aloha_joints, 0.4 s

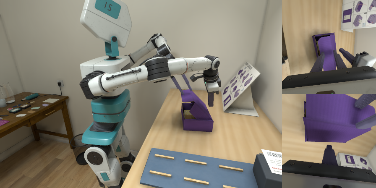R joints 108 13 -109 61 -61 67 43, 616 -17 119, 17 31 -93, -2 95 31, 0. L joints 123 17 -102 107 -91 79 -1, 484 18 184, 51 0 -86, 86 -1 51, 39. Torso joints 390. Base. Camera 383 -880 498, -17 92 -35, 99 16 -4
[2.150, 0.296, -1.775, 1.864, -1.581, 1.371, -0.017, 0.31, 1.881, 0.231, -1.895, 1.063, -1.072, 1.161, 0.751, 0.00, 0.390, 0.000, 0.000, 0.000]

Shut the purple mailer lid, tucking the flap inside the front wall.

[2.148, 0.296, -1.775, 1.858, -1.578, 1.371, -0.023, 0.30, 1.760, 0.109, -1.882, 0.878, -1.057, 1.147, 0.684, 0.00, 0.390, 0.000, 0.000, 0.000]
